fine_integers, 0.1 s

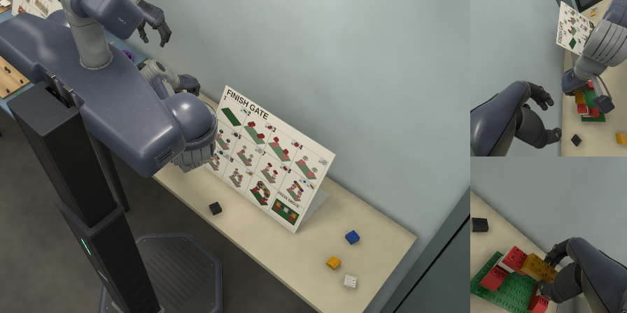R 411 186 119, 4 -12 -99, 100 3 3, 26, tips 15 26 124, 23 67 124, 6 67 125, -10 43 56, -22 42 50. L 406 320 311, 0 0 -100, -50 87 0, 42, tips 15 -18 125, 24 -75 125, 6 -75 125, -10 -41 66, -21 -39 59. Base. Camera -324 -727 1328, 44 41 -80, 68 -73 -1
41069,18649,11911,21094,21764,-879,2556,1457,2644,12393,2295,6697,12448,642,6704,12462,-996,4344,5557,-2180,4161,5044,40589,31951,31058,8060,-30362,9,4171,1549,-1843,12476,2406,-7540,12539,626,-7487,12539,-1003,-4059,6577,-2142,-3874,5910,0,0,0

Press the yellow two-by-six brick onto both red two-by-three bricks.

41120,18703,12488,21079,21790,-860,1100,1810,5701,11213,2150,5291,12005,505,5174,11873,-1009,4371,5542,-2140,4161,5039,40581,31958,31097,8061,-30371,-9,4220,1540,-1848,12479,2405,-7571,12537,624,-7555,12542,-1007,-4032,6511,-2063,-3883,5897,9,4,2
